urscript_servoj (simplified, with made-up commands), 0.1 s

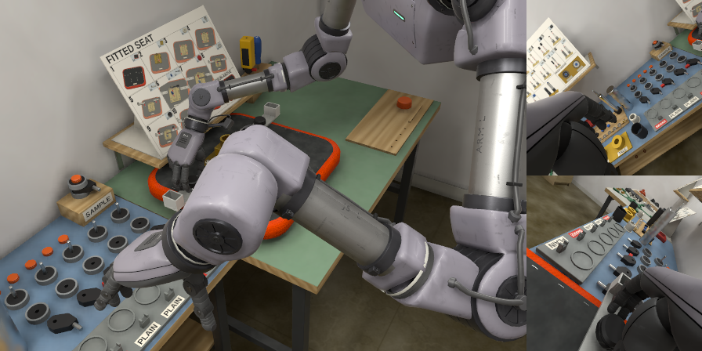R joints -1 18 82 49 -59 -60, 418 -322 79, 0 -2 -100, 69 72 -2, 46, tips 15 16 124, 23 77 125, 5 77 125, -11 40 66, -27 38 60. L joints 10 36 124 52 -89 -18, 475 324 404, 6 7 -100, -74 67 0, 96, tips 15 12 123, 26 -105 124, 5 -106 125, -16 -106 122, -40 -102 103. Torso joints 658. Base. Camera 427 719 893, -15 -77 -62, -98 21 -3
right: servoj([-0.0171, 0.3082, 1.4258, 0.8478, -1.0313, -1.0480])
right: rq_move(132)
right: set_thumb([0.015, 0.016, 0.124])
right: set_index([0.023, 0.077, 0.125])
right: set_middle([0.005, 0.077, 0.125])
right: set_ring([-0.011, 0.040, 0.066])
right: set_little([-0.027, 0.038, 0.060])
left: servoj([0.1733, 0.6211, 2.1613, 0.9118, -1.5608, -0.3096])
left: rq_move(0)
left: set_thumb([0.015, 0.012, 0.123])
left: set_index([0.026, -0.105, 0.124])
left: set_middle([0.005, -0.106, 0.125])
left: set_ring([-0.016, -0.106, 0.122])
left: set_little([-0.040, -0.102, 0.103])
set_torso([0.658])
set_base([0.000, 0.000, 0.0000])

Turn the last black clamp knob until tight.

right: servoj([0.1592, 0.3255, 1.2231, 0.9737, -1.3419, -1.5519])
right: set_thumb([0.016, 0.016, 0.124])
right: set_index([0.024, 0.078, 0.125])
left: servoj([0.1743, 0.6216, 2.1603, 0.9128, -1.5607, -0.3098])
